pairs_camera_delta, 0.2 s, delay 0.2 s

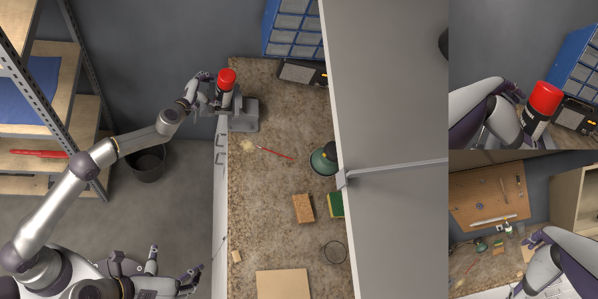R -121 278 925, 23 -29 93, 90 44 -9, 106, tips 16 -12 136, 28 115 137, 5 116 138, -18 116 134. L -33 -222 1377, 78 -5 62, 23 95 -21, 91, tips 17 2 137, 27 -105 138, 6 -105 138, -17 -106 134. Camera 2274, 10 -40 -91

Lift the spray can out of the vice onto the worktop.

R: position x=+0 y=+0 z=+0 | L: position x=+26 y=-6 z=+15 rotation rx=+1.9 ry=+1.8 rz=-0.3 grip=-10 thumb thumb_x=-1 thumb_y=-2 thumb_z=+0 index index_x=+0 index_y=+1 index_z=+0 middle middle_x=+0 middle_y=+3 middle_z=+0 ring ring_x=+0 ring_y=+4 ring_z=+0
